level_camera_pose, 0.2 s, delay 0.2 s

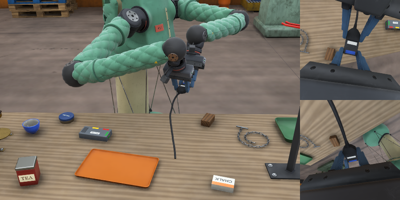R 115 562 1179, 18 91 37, -90 -1 44, 39. L 139 565 1227, -23 85 -47, -90 0 44, 39. Camera 1506, -1 46 89, 100 3 0
R529640545518591537410499544039 L535641557477585453410500544039

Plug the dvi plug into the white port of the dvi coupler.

R528641543518591538410499545027 L534641556477585452410500544027
